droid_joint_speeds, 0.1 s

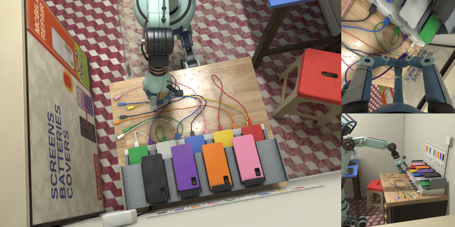R joints 8 2 86 -9 53 79, 559 -104 157, 41 -20 -89, 8 -96 26, 0, tips 0 -9 132, 6 3 130, -7 5 133. Torso joints 60. Base. Camera 867 -41 1054, -28 -2 -96, 17 98 -7

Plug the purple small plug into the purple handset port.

[-0.23, 0.31, -0.38, 0.01, -0.08, -0.33, 1.00, 0.000, 0.000, 0.000, 0.000, 0.000, 0.000, 0.000, 0.000, 0.000, 0.000, 0.000, 0.000, 0.00]
